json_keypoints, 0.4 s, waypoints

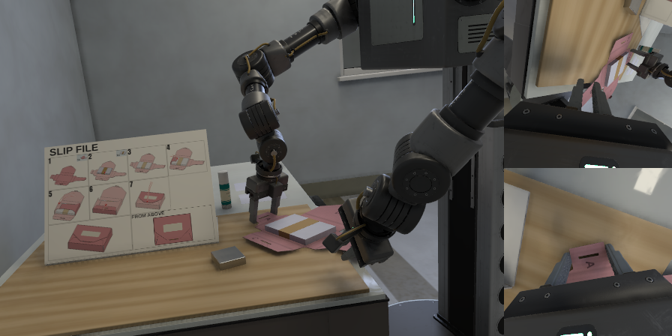R 461 -148 24, 12 -27 -96, -92 -38 0, 64. L 410 246 69, 3 -76 -65, 1 -65 76, 17. Base. Camera 755 966 432, -23 -94 -23, -96 26 -10
{"right": {"points": [446.7, -116.0, 139.0, 499.3, -132.2, 24.4, 421.8, -164.2, 24.0]}, "left": {"points": [406.2, 337.7, 147.2, 410.4, 234.4, 83.4, 409.9, 258.5, 55.2]}, "base": [0.0, 0.0, 0.000]}

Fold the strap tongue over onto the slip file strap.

{"right": {"points": [422.5, -130.1, 139.0, 464.9, -160.4, 24.0, 386.7, -168.1, 24.0]}, "left": {"points": [407.7, 344.0, 131.1, 409.8, 237.9, 72.1, 409.5, 260.7, 42.8]}, "base": [0.1, 0.0, 0.000]}
